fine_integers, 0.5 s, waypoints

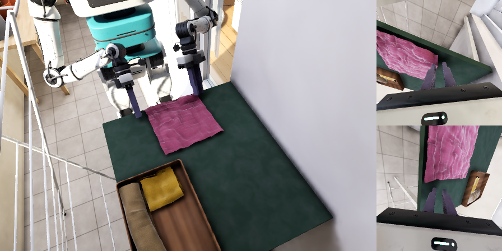R 419 -66 36, 66 0 -75, 75 1 66, 20. L 405 215 38, 55 0 -84, -42 86 -28, 22. Base. Camera 1052 -74 784, -54 19 -82, 38 93 -3
41929,-6605,3586,17946,18067,6813,2008,40510,21523,3829,-6752,24838,-2023,2187,0,0,0

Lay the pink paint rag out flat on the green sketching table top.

45145,-6113,8528,18423,18571,6199,2008,43957,20527,8823,-8988,24755,-2433,2187,15,0,0
